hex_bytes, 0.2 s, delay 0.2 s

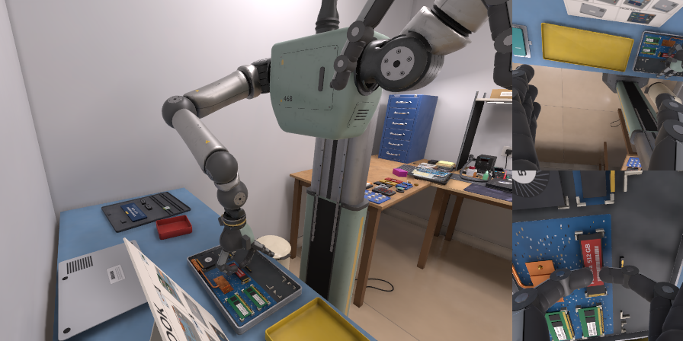R -35 457 562, 7 100 6, 79 -9 61, 5, tips 0 -14 129, 23 103 129, 0 9 131, -23 102 129. L 151 -31 254, 0 100 0, -64 0 77, 126, tips 0 76 145, 23 -74 147, 0 -74 147, -23 -74 147. Base. Camera 482, 1 28 96, 100 -3 0

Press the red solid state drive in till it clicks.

8067FA897800800800FFF8008188008008008008007F38018008008007FA8057FC800800800000800800800800800800800800800800800800800800800
